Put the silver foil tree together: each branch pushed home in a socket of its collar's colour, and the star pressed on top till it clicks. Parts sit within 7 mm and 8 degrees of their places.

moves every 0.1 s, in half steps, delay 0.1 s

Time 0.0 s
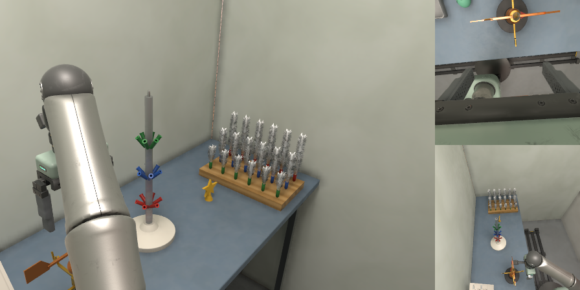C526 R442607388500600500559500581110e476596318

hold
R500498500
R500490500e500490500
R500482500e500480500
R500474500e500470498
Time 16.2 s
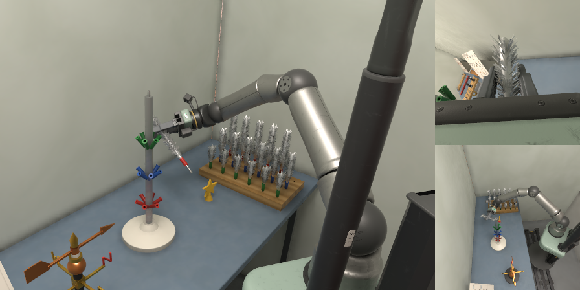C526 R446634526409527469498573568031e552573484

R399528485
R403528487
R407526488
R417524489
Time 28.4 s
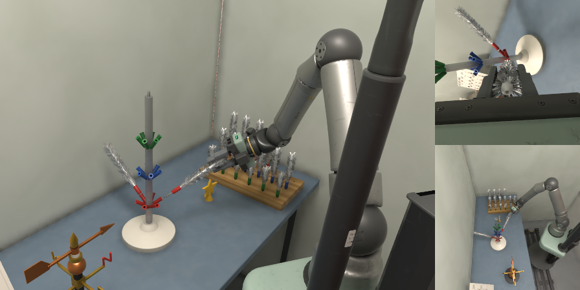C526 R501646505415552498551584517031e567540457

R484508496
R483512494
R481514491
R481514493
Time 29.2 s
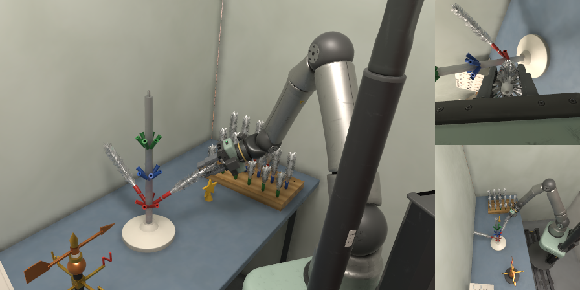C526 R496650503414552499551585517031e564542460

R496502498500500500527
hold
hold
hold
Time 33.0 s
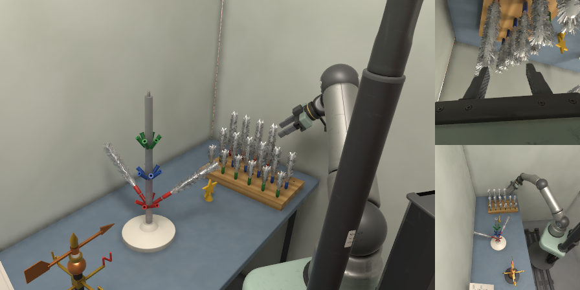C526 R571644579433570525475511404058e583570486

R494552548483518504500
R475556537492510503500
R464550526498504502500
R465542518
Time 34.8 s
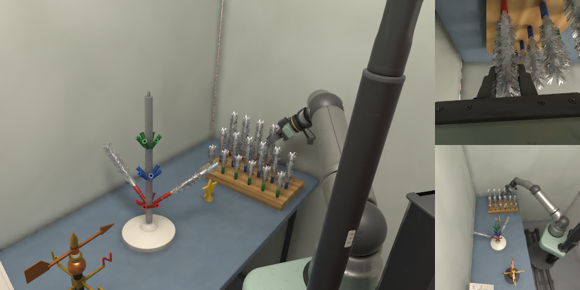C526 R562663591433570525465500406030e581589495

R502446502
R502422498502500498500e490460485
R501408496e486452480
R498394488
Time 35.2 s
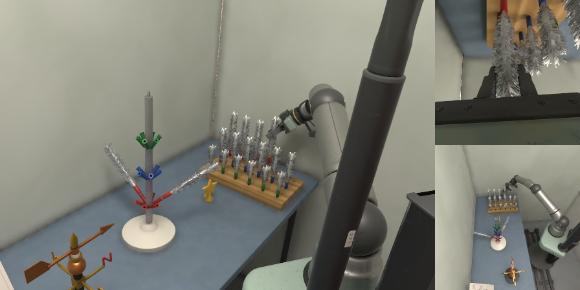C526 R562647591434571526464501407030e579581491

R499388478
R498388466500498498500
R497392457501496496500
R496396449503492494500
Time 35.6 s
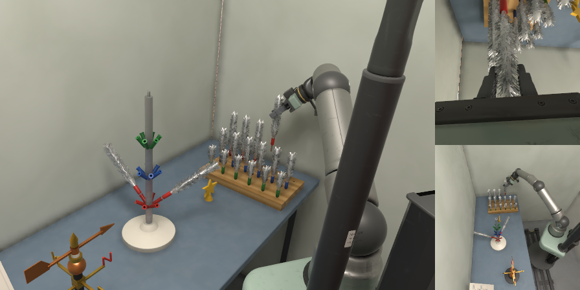C526 R562622584435571525465502406030e577565483

R493402443505486491500
R488408434506482487500
R485416428506478485500
R482422423508476483500
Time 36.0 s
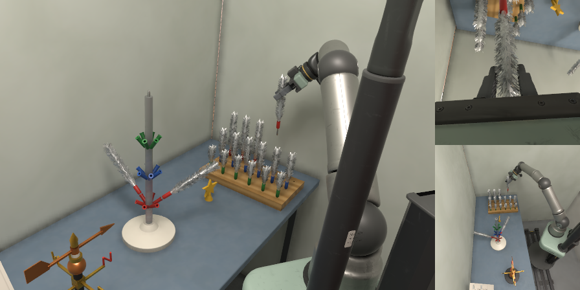C526 R559601569439576521478509403030e574549470

R478430421510474481500
R473438416511474479500e474446424
R469446413509474479500
R463454409509474481500
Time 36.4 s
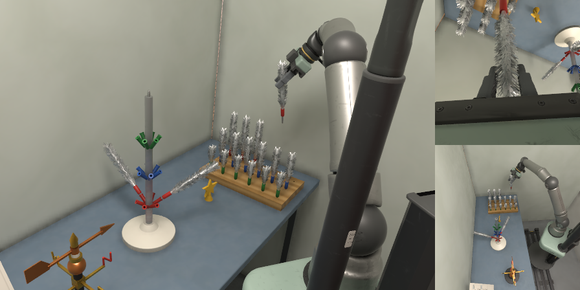C526 R554589554446582517496518402030e569537452

R460460406509474481500
R454470405509474481500
R448478407509474481500
R444488406508474483500
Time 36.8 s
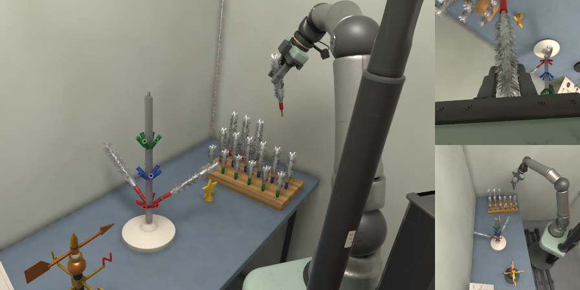C526 R543580530456589513521525405030e569528432

R441496408508474483500
R437504409508474483500
R435510413508474483500
R432516415508476483500
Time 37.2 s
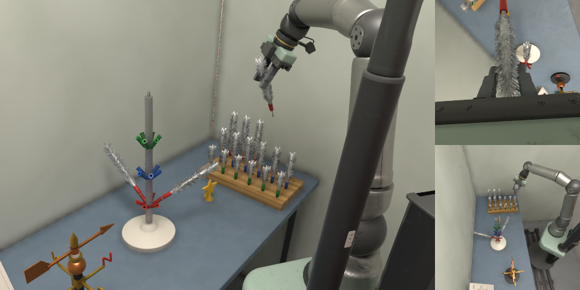C526 R531581512464593512540527412030e574524416

R432524417508476483500
R432530419506476483500
R429536422506476485500
R429540426506474485500
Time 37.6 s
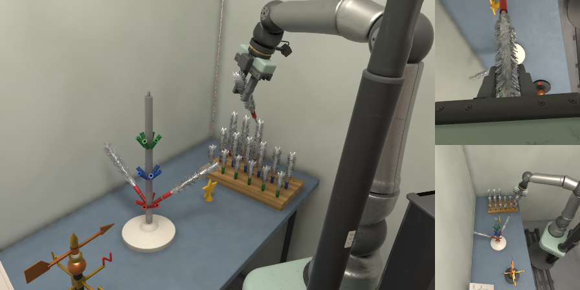C526 R513588492476596512561525425030e576523409

R429544426508474485500
R428548430508476485500
R428552432506476487500
R428556434506476487500
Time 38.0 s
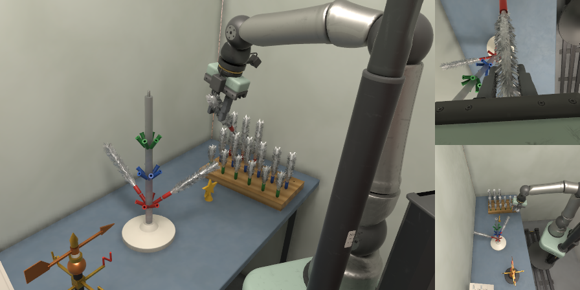C526 R499597478484598514575521438030e573524410

R429560438506476487500
R429562438506476487500
R429564440506478487500
R431568443506478487500
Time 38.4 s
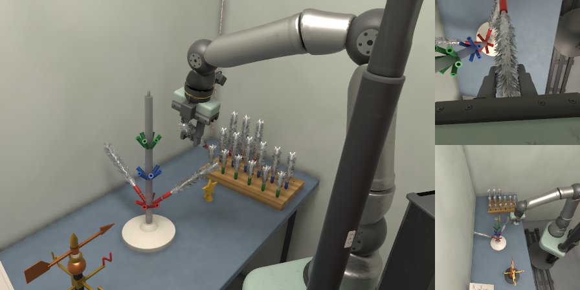C526 R481612463493598516588513455030e561525414

R430570447506476487500
R432572449506478487500
R432574449504478488500
R436576451503482490500
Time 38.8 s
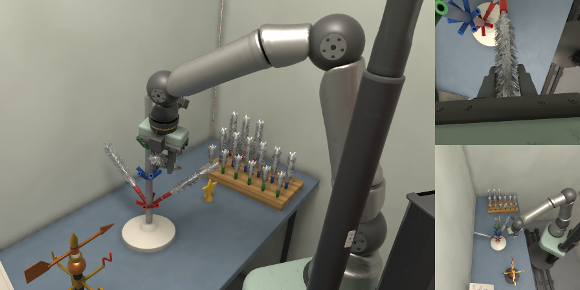C526 R468626453500598519595506470030e544531418

R439576456503486492500e420536498
R445572461503490494500
R452564468502492498500
R463554475500496500500
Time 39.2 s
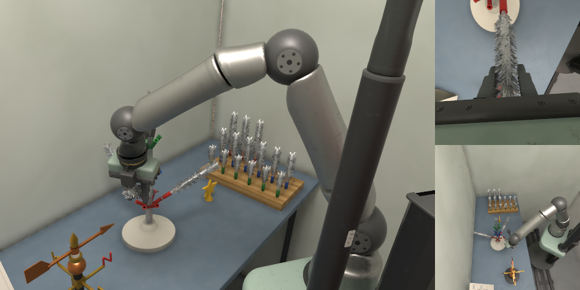C526 R454644443504598522598501480030e527539417

R472544482500498500500
R484534496
R495522509
hold
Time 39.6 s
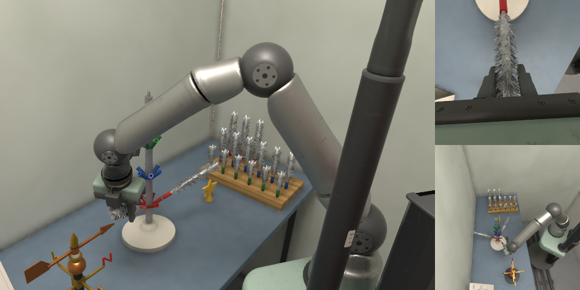C526 R450652441504598522598500481030e521544418

R499502504
hold
hold
R498500504
R495500507
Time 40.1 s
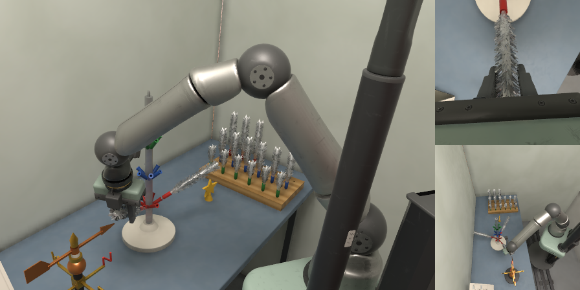C526 R449652442504598522598501481030e521544418

R496504512
R500508514
R502510516
R503512521
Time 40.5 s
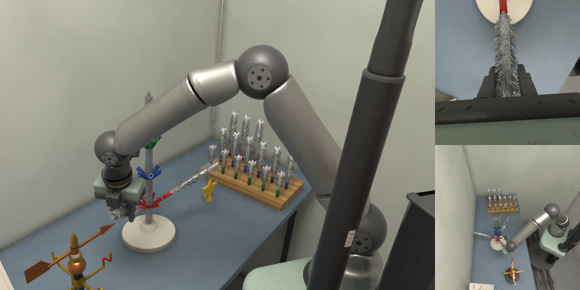C526 R449654445504598522598500481030e520545420

R503512521
R504512519
R503508510
R501502504
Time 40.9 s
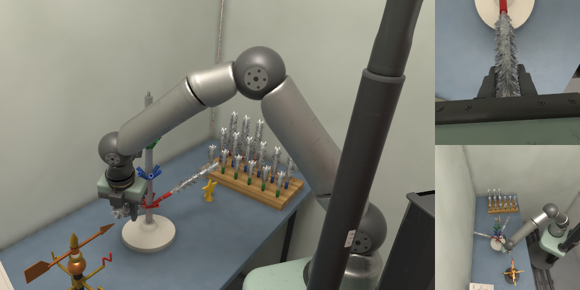C526 R450656448504598521598500481030e519546421

hold
hold
R499502504500500498528
hold
hold
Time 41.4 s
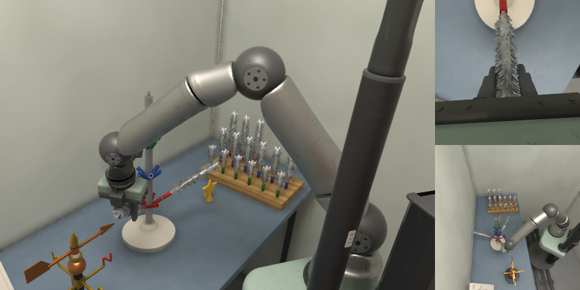C526 R450656449505598521598500481058e519546422

hold
hold
hold
R501478494
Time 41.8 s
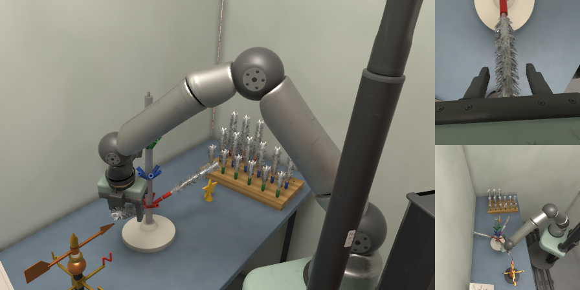C526 R450656449505598521598500481058e519546422

R503454492
R522446503500500502500
R544448522
R564450538498496504500
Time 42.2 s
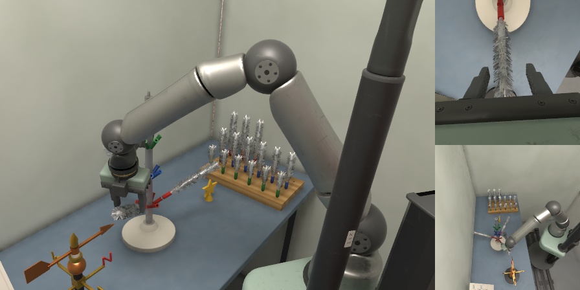C526 R456644451503598521598501482058e527540420

R574452548495492507500
R578454552495490509500
R576458554494488511500
R571460556494486513500
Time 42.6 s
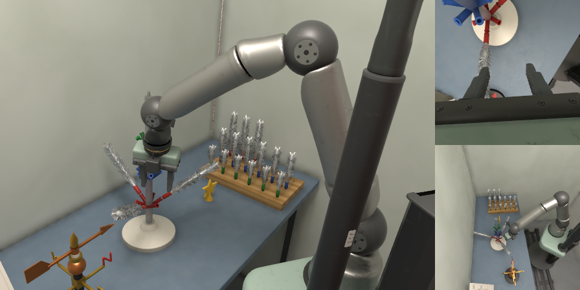C526 R471636461494598518599508489058e546531421

R571462560494484515500
R571464562496484516500
R572466564500482514500
R572468566502482514500
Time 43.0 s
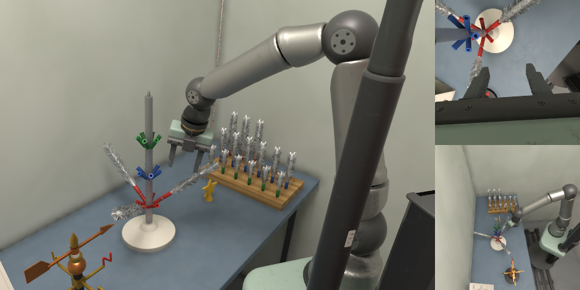C526 R488627475480597514598520501058e562526419

R570470569502482512500
R567474571504482513500
R567478571506482513500
R569480573508482513500
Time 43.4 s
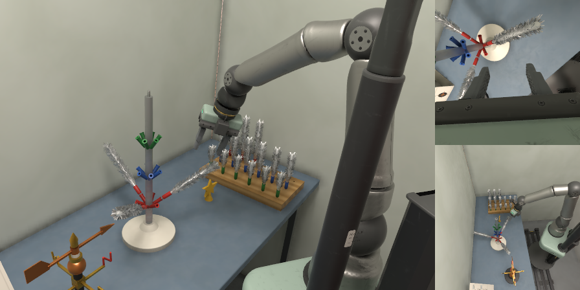C526 R505621492467593514594531517058e569524418

R567482577510482513500
R564486579514482514500
R564490579514482514500
R562492579517482512500
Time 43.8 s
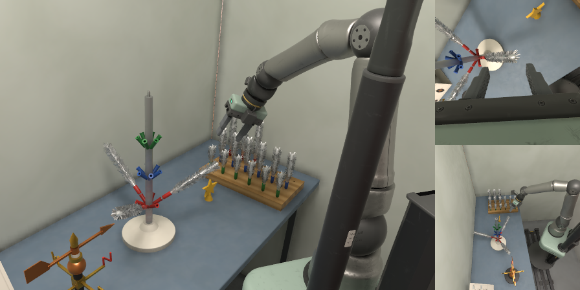C526 R520618510455588517587538532058e572525422

R562496581519482512500
R558500580521482513500
R558504582521482513500
R556506580523482513500
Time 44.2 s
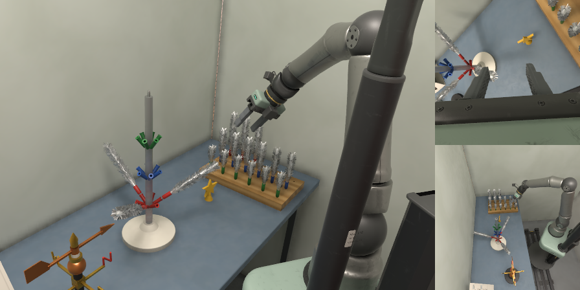C526 R531618525446581522578540548058e574528433

R552510579525484513500
R548514579525484513500
R546516579526484514500
R547518577526484514500
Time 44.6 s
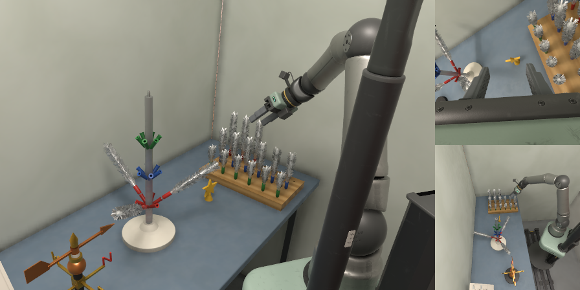C526 R543621543435570529567536564058e579534448

R543520574526484514500
R539524574528486514500
R535526571528486514500
R533528569528486514500
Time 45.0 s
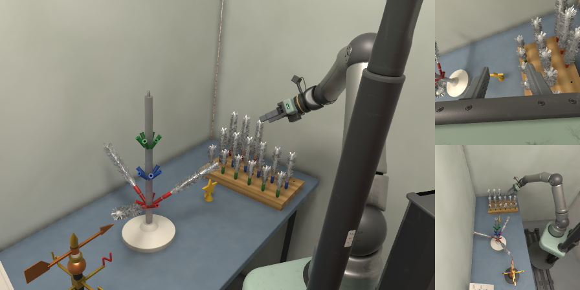C526 R552626559424556534555528579058e588544463

R529530568530486514500
R528532566530486514500
R524536566528486514500
R521542569528488514500
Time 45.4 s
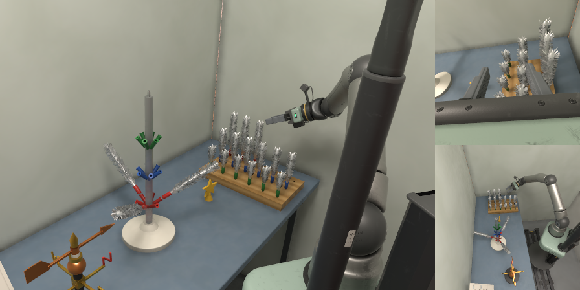C526 R559634576414538535542512590058e598561478

R517548573526488514500
R508556576521490511500
R498560574515494506500
R480552564510498503500
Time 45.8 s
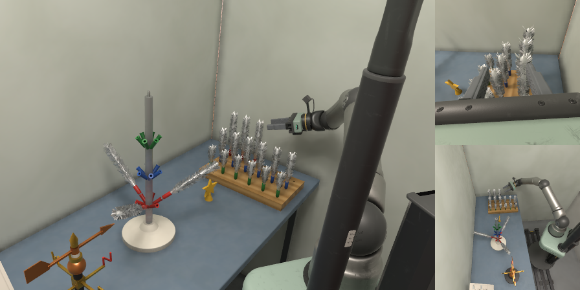C526 R560645591410528533535501594058e602587491

R463542550504500502500
R453530534
R451520524
R456512516
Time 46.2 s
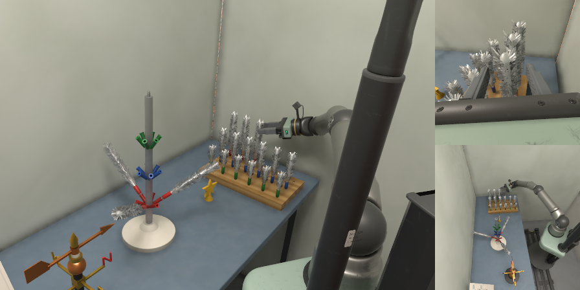C526 R552652599409526533535500594058e597602496

R466508514
R483504508
hold
hold
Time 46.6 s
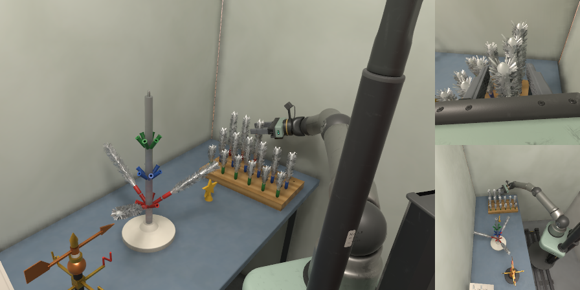C526 R547653601410526534535500594058e594604497

R500500500500500500470
hold
hold
hold
R500500500502500500497
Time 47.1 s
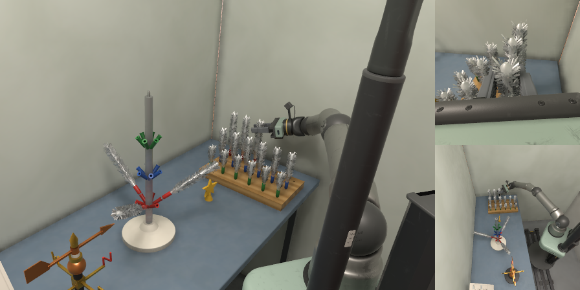C526 R547653601410526534535500594030e594604497

hold
R500500500
hold
hold
R500472500
